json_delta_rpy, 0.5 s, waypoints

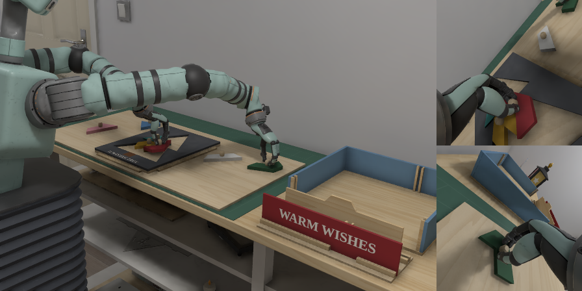R 625 -460 839, 0 1 -100, -26 -97 -1, 17, tips 13 24 105, 20 53 106, 5 55 105. L 485 -128 854, -1 0 -100, -100 4 1, 9, tips 13 -29 105, 20 -49 105, 5 -51 105. Base. Camera -553 -1265 1409, 71 61 -35, 65 -76 2

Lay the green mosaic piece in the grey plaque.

{"right": {"position": {"x": 0.0, "y": 0.3, "z": -4.2}, "grip": 0.00, "thumb": {"thumb_x": 0.4, "thumb_y": 8.9, "thumb_z": -1.6}, "index": {"index_x": 0.0, "index_y": -8.8, "index_z": 0.1}, "middle": {"middle_x": 0.0, "middle_y": -5.6, "middle_z": -1.1}}, "left": {"position": {"x": -2.1, "y": 2.3, "z": -3.5}, "rotation": {"roll": 0.1, "pitch": 0.1, "yaw": -1.3}, "grip": 0.00, "thumb": {"thumb_x": 0.4, "thumb_y": -8.3, "thumb_z": -2.3}, "index": {"index_x": -0.7, "index_y": 3.5, "index_z": -1.1}, "middle": {"middle_x": -0.2, "middle_y": 4.7, "middle_z": -1.2}}, "base": {"forward": -0.1, "left": 0.1, "turn_left": 0.0}}
